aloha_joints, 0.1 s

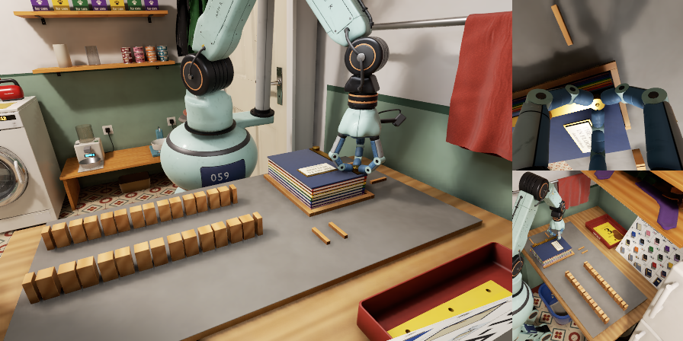R joints -29 24 111 -7 37 82, 385 220 73, 0 0 -100, 67 -74 0, 14, tips 0 -15 132, 14 5 132, -13 8 132. Torso joints 257. Base. Camera 884 -243 363, -84 36 -40, 41 91 -4
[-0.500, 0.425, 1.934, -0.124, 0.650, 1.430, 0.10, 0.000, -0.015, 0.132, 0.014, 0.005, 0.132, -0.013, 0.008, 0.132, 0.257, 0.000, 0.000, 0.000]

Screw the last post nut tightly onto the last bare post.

[-0.499, 0.425, 1.934, -0.123, 0.651, 1.433, 0.13, 0.000, -0.018, 0.132, 0.016, 0.007, 0.132, -0.016, 0.010, 0.132, 0.256, 0.000, 0.000, 0.000]
